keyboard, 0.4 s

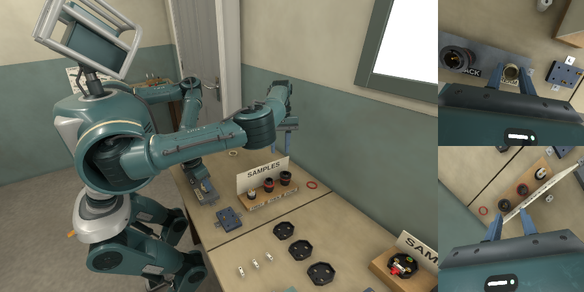R 188 426 638, -1 97 -26, -100 1 6, 38. L -92 545 606, 23 96 13, 49 0 -87, 33. Base. Camera 598, -4 53 85, 100 8 0

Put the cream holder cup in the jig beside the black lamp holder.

L> f12 e1 x11
